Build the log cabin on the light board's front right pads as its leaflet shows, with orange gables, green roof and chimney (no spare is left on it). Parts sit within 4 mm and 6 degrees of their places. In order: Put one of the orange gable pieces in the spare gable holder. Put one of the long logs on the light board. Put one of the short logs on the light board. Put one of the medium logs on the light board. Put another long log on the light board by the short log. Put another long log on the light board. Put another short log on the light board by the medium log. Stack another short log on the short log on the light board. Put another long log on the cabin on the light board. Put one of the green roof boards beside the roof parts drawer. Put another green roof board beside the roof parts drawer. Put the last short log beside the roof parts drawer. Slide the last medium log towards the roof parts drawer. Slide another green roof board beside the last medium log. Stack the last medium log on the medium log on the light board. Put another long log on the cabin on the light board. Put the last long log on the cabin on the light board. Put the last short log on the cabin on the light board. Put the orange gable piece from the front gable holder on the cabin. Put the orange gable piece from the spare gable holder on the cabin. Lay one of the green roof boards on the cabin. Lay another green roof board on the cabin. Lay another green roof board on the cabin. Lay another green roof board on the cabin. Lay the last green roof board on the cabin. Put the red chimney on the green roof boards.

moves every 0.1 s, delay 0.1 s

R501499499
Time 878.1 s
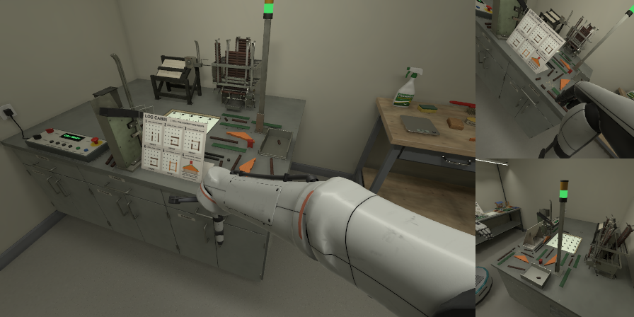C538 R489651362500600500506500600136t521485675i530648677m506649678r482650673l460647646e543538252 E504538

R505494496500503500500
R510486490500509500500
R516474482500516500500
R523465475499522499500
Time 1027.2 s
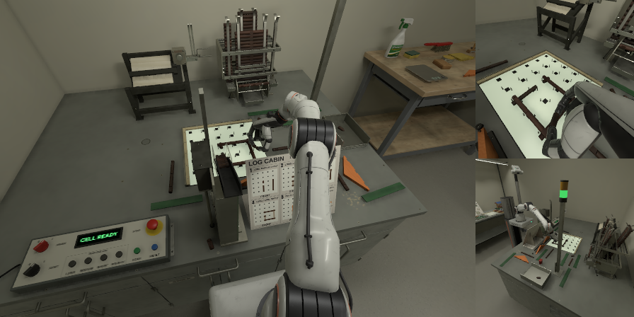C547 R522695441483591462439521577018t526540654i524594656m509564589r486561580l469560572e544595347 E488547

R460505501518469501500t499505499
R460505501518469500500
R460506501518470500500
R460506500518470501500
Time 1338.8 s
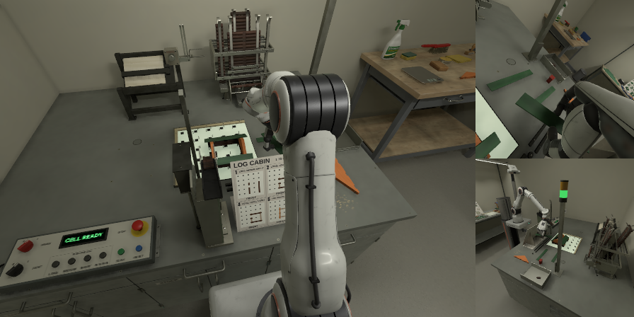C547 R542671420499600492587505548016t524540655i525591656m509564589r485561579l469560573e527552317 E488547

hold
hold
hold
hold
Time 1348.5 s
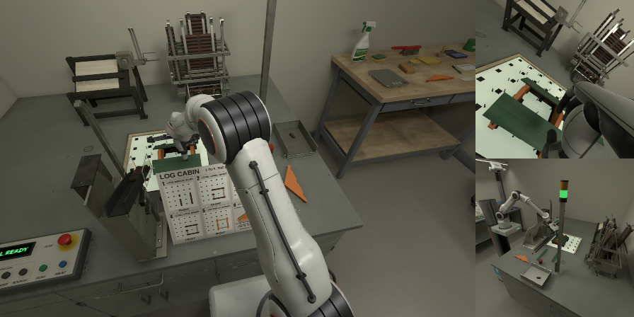C547 R444682424498600501478498598025t524534654i524599656m509562605r486557594l469556584e501561318 E488547

R551509506496499502500
R553514507496500502500
R553516508496500503500
R554517507497500503500
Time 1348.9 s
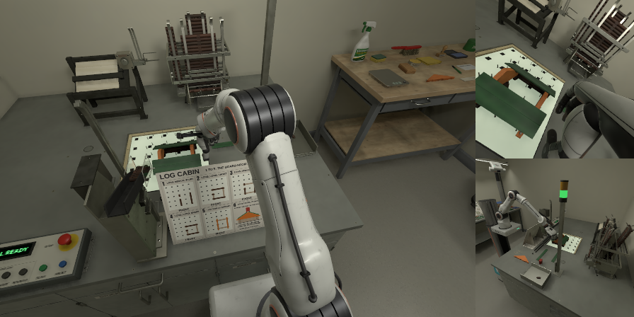C547 R465687427494600495477503597025t524534654i524599656m509562605r486557594l469556584e511560322 E488547

R554518506499501502500
R553517506500501502500
R553517505500501502500
R552517504501501502500
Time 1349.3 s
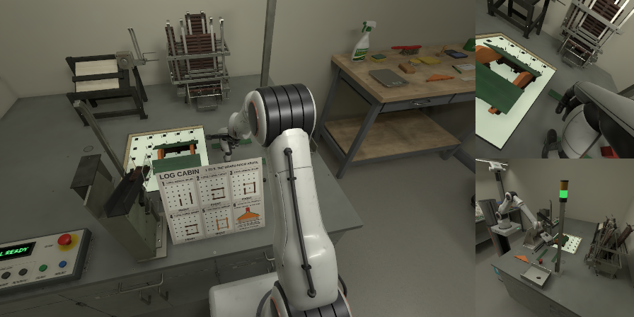C547 R488694430490599492477505597025t524534654i524599656m509562605r486557594l469556584e521562327 E488547

R549517503502502502500
R546516503503502501500
R538515502503501501500
R528511501503501501500
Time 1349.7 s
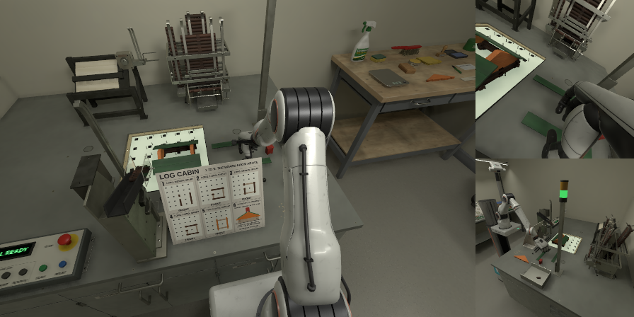C547 R510702432487599495480503598025t524534654i524599656m509562605r486557594l469556584e531566331 E488547

R515505500
hold
hold
R500499499
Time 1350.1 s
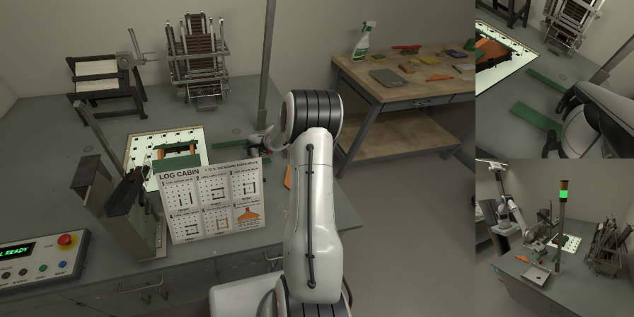C547 R517706433486599497480500598025t524534654i524599656m509562605r486557594l469556584e535568333 E488547

R500500499
R499505499
R497511498
R498514498
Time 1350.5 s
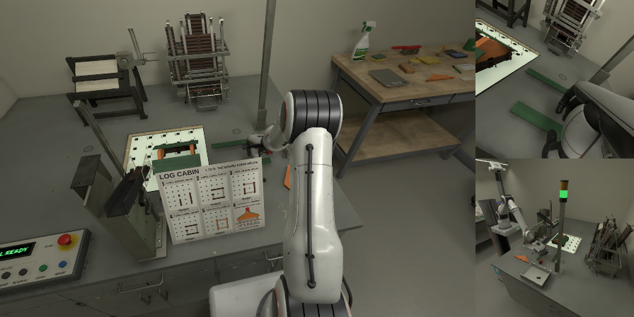C547 R517707433486599497480500598025t524534654i524599656m509562605r486557594l469556584e535568333 E488547

R500513499
R500509499
R500505499
R500502499
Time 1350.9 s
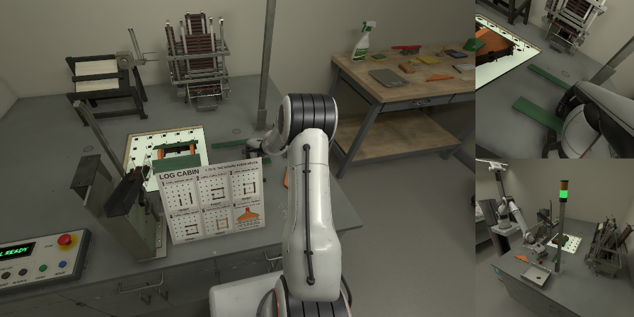C547 R517712433487599497480501598025t524534654i524599656m509562605r486557594l469556584e535571336 E488547

hold
hold
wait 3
R499500499
hold
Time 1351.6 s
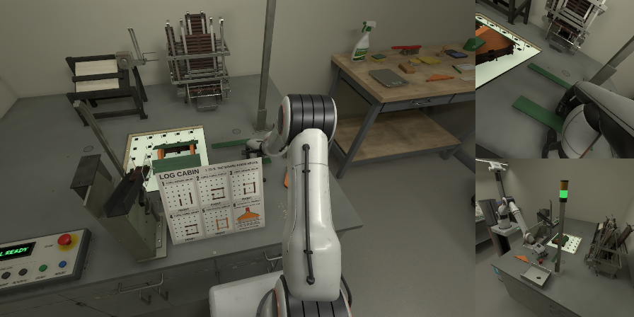C547 R517713433487599497480500598025t524534654i524599656m509562605r486557594l469556584e535572336 E488547

hold
hold
Rt500506500i500495500
hold
hold
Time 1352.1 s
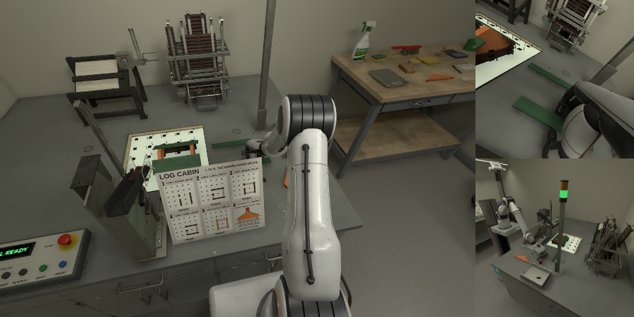C547 R516713433487599497480500598022t524537654i524597656m509562605r486557594l469556584e535572336 E488547

Ri500495500
Rt500501500
Rt500501500i500500501
Rt500499499i500499499
Rt500502499i500497498m500500497r500501497l501500498
